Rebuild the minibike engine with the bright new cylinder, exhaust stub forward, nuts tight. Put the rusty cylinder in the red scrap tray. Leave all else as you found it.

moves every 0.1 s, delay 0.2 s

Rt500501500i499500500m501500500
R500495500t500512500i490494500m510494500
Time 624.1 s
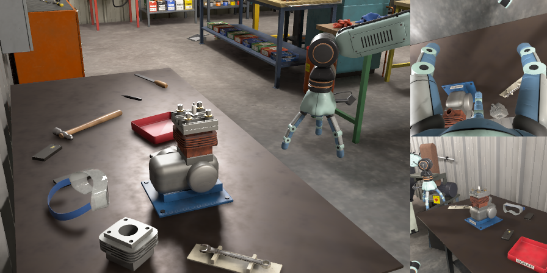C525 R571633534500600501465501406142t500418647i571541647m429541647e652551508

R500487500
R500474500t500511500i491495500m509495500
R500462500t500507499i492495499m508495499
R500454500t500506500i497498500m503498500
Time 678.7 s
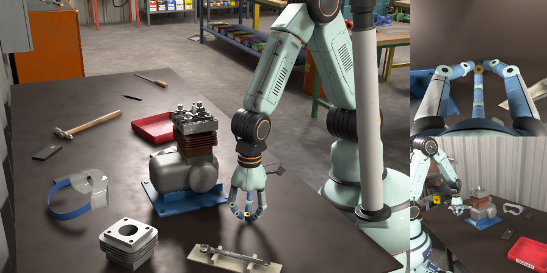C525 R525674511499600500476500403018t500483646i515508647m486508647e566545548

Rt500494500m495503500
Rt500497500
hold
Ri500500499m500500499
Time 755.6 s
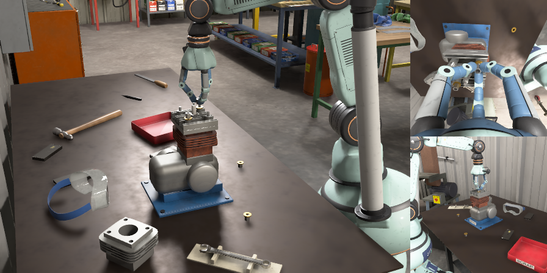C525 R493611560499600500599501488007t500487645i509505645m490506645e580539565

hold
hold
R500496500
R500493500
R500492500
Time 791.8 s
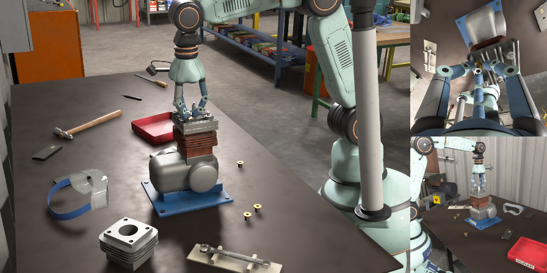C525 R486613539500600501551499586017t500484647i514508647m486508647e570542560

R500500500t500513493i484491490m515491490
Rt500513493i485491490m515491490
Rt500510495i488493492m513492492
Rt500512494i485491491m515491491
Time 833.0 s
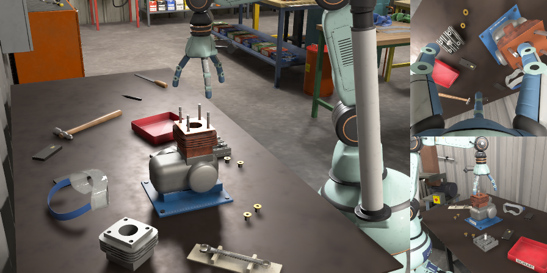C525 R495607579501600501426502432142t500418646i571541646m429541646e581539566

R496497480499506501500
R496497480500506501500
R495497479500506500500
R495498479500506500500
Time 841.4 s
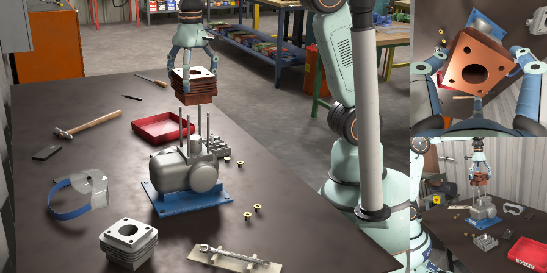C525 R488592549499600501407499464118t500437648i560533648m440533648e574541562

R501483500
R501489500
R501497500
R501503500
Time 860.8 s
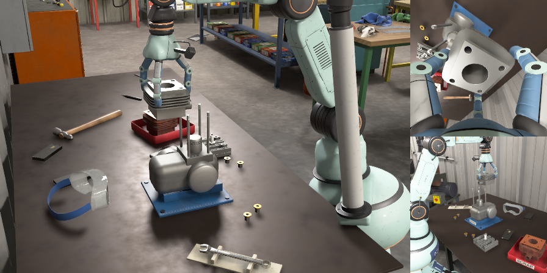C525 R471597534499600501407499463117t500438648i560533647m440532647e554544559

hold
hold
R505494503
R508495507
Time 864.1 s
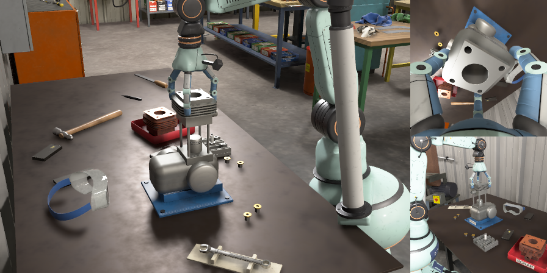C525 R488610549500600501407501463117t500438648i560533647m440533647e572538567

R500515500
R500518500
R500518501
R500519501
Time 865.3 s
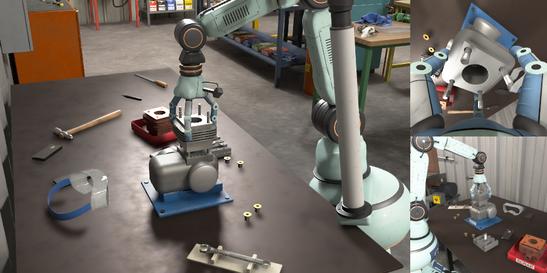C525 R488628549500600500407500463117t500438648i561533647m440533647e569539566

R500506500
hold
hold
hold
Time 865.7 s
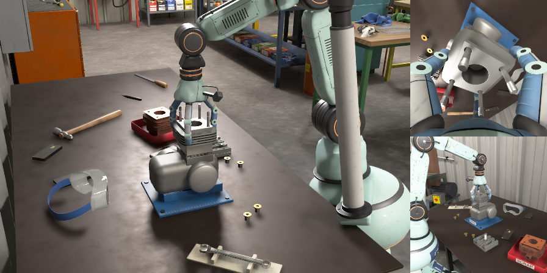C525 R488630549500600500407500463117t500438648i560533647m440532648e568539566

R500504500
R501506500
R501507500
R501506500
hold
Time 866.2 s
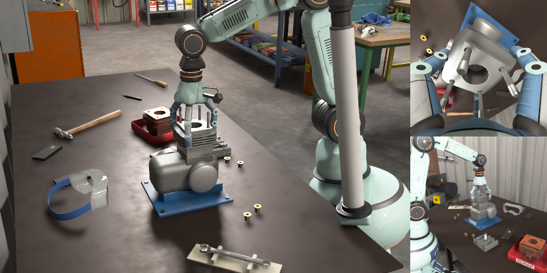C525 R488631549500600500407500463117t500438648i560533647m440533647e568539566

hold
R501502500
R501504500t500524499i462480498m537480498
Rt500508501i487493502m513493502
Rt500499500i501500500m499501500
Rt500497500i503501500m497501500
Rt500495500i504502501m496502501
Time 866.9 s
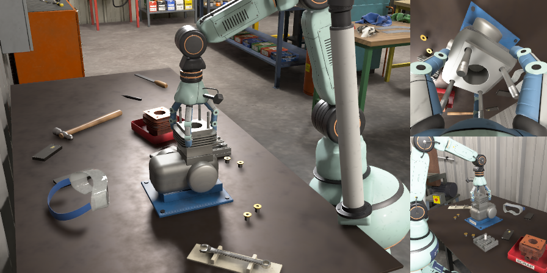C525 R489631549500600500407500463119t500437648i561534647m439533647e568539566

Rt500480499i509507500m491506500
Rt500483499i509508499m491508499
Ri508507498m492507498
Ri504504499m496505498
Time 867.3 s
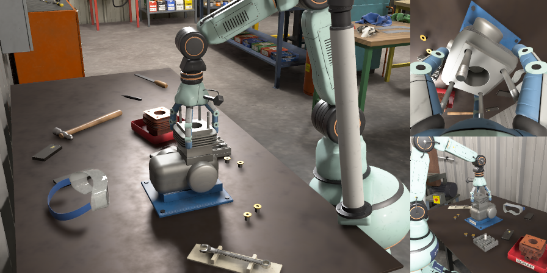C525 R489632549499600501407500463140t500424648i569538647m431538647e568539566

hold
Ri499501501m501501500
Ri497499502
Ri496498502m503499501
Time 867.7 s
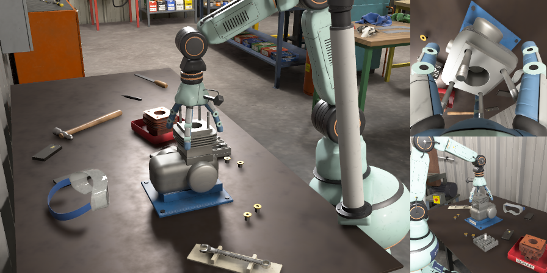C525 R489632548499600501407500463142t500418647i576545645m425544645e568539566

Ri495498502
Ri495497502m503499502
Ri497498500m503498501
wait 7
Ri500500501
R500499500
R500494500
R500489500
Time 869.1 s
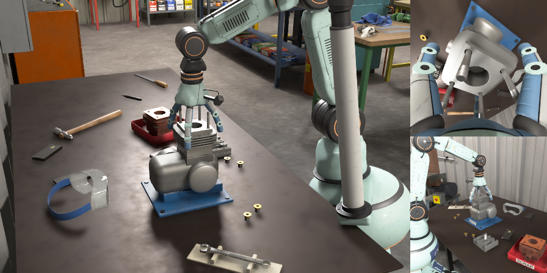C525 R489632549499600501407500463142t500418647i572542646m429541646e568539566

R500485500
R500483500
R500483500
R500482500
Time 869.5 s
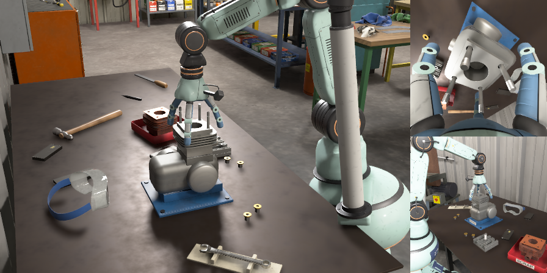C525 R489627549499600501407500463142t500418647i571541647m429541646e570538567

R500482500
R500482500
R500483500
R500482500t500506500i495497500m505497500
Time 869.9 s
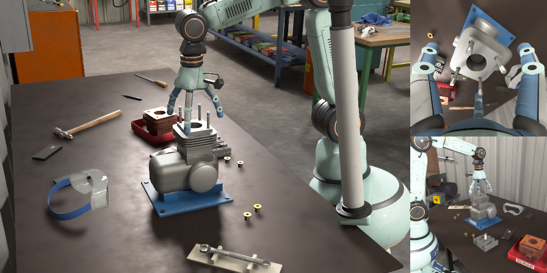C525 R489619549499600501407500463142t500418647i571541647m429541646e572538567

R500480500t500512500i490494500m511494500
R499479501500499500500m510494500
R498478504500496500500t500509500i492495499m510494500
R497480509500494500500t500506500i492495499m510494500
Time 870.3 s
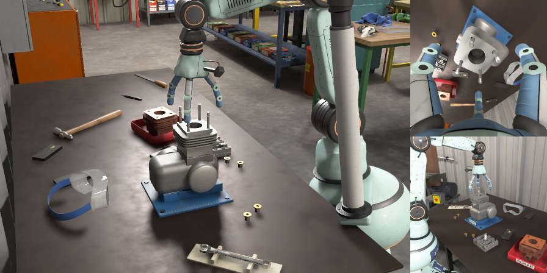C525 R489612549499600501407500463137t500424647i566538648m434538647e573538567

R494488518500493500500t500506500i491495500m510494500
R491496526500492500500t500506500i490495500m510494500
R489501528500492500500t500506500i490494500m510494500
R489503529500493500500t500507500i490494500m510494500
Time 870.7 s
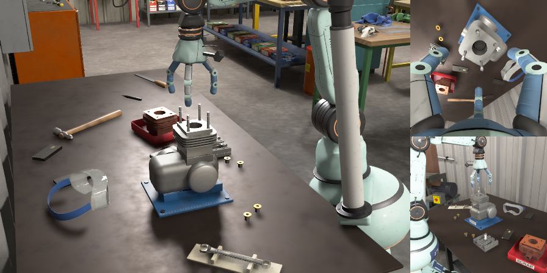C525 R487604553499600501410500456112t500434647i555532647m447531647e573538567

R490504529500493500500t500508499i490494499m510494499
R490504529500492500500t500508500i490494498m510494495
R490505529501492500500t500509500i490494494m510494491
R490505529501493500500t500509500i490494490m511493487
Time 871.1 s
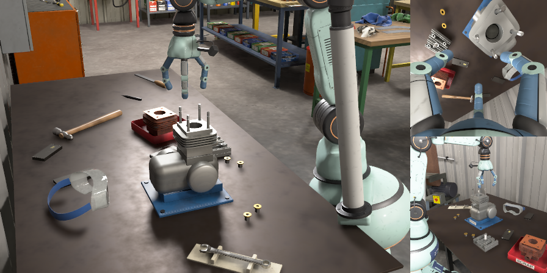C525 R483605567500600500417500444085t500444647i542524646m460523646e569539568

R490506528500493500500t500508500i490494488m504498494
R490507527500492500500t500511493i496498494m504498494
R490509527501492501500t500512489i496498495
R491511527501493501500t500512488
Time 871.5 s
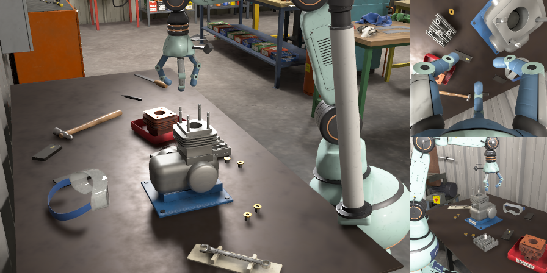C525 R478607580500600500424500435060t500454647i529517636m471517635e564541570

R491512526500493500500t500510495i495497497m504498498
R491512524500493500500t500510500i488493493m512493494
R494508515t500499502i501500500m500500501
R499502505501499500500t500499496i503502501m497502501
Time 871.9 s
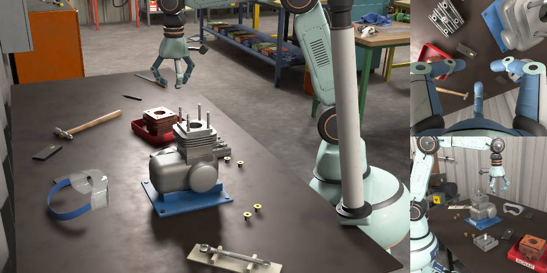C525 R475612590500600500431500428048t500467635i527516633m473516632e560542572

hold
Rm497502501
R499501501500499500500
R496507510500497500500
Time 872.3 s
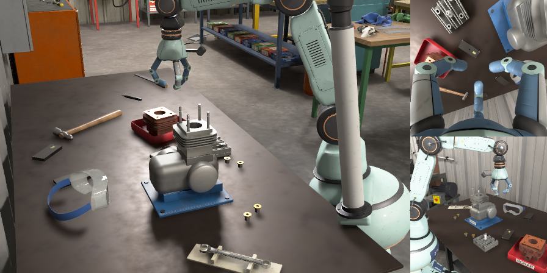C525 R474613594500600501434500425045t500469634i526515632m474515632e558543573

R493513520500494500500
R491516525500493500500
R491516525500493501500
R491516526500492501500
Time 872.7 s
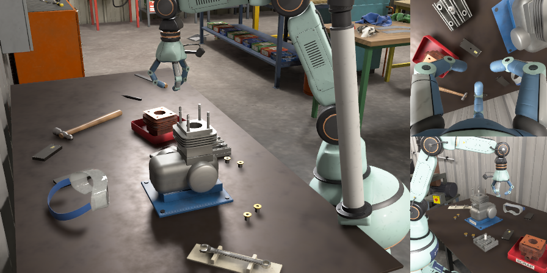C525 R472616598500600500437500422046t500469632i527516632m473516633e555544575

R491516525500492500500
R491516525501493500500
R491516525501493500500
R491516525500492500500
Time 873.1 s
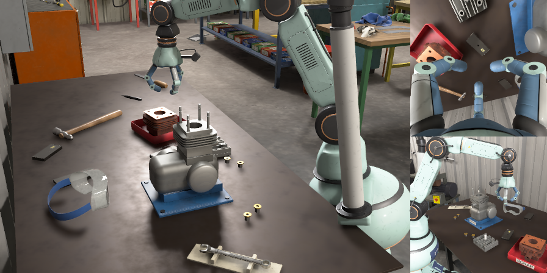C525 R468624611500600500448500415046t500469632i527516632m473516633e547549580

R491516525500492501500
R491516526501492501500
R492516525501493500500
R492516525500493500500
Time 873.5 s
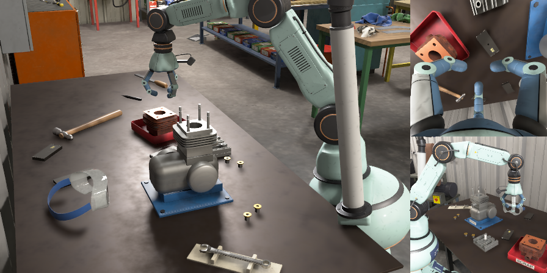C525 R465630621500600500457500410046t500469632i527516632m473516633e543554584

R491516525500492501500
R491516525500492501500
R491516525501493500500
R491516525501493500500
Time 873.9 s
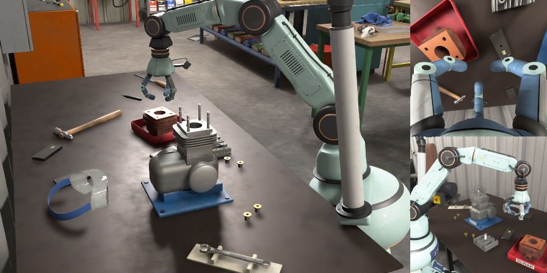C525 R461637632500600500468500405046t500469632i527516632m473516633e537560591

R491516524500492500500
R493519521500492501500
R495520517500493501500
R497520509501494500500
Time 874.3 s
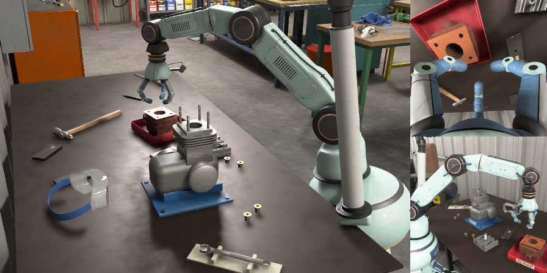C525 R457644643500600500479500402046t500469632i527516632m473516633e531569598

R498516503501496500500
R500510500
hold
hold
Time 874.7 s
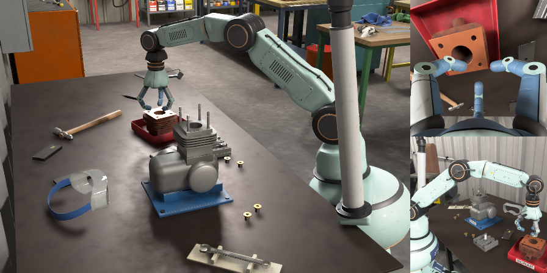C525 R456652647500600501488501401046t500469632i527516632m473516633e528574601

hold
hold
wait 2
R499504500
R499509499
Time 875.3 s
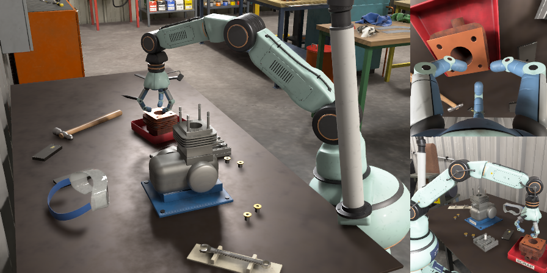C525 R456653647499600501488501401046t500469632i527516632m473516633e528574601

R499513499
R500514499
R500512500
R500509500
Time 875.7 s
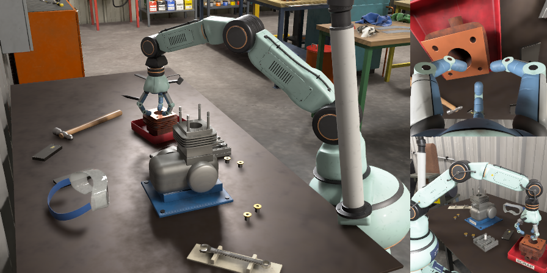C525 R456657647499600501488501401046t500469632i527516632m473516633e527575601

R500505500
hold
hold
Rt500505501i495497501m505497500
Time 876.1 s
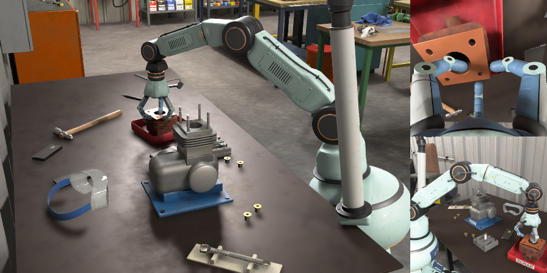C525 R456661647499600501488501401046t500469632i527516632m473516633e527576601

Rt500511501i490494501m510494500
Rt500510500i490494500m510494500
Rt500501499i499499499m501499499
Rt500499498i499499497m501499497
Rt500502497i496498495m504498495
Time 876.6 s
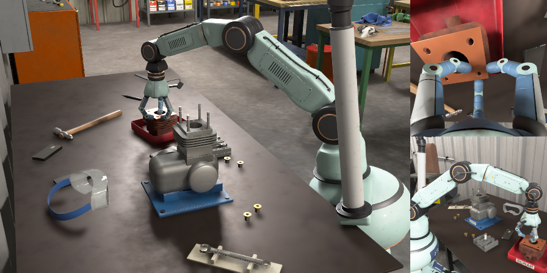C525 R456661647499600501488501401030t500477633i520512634m480511633e527576601

Rt500507497i492496495m508496495
Rt500503499i497498499m503499499
Rt500502500m502499500
hold
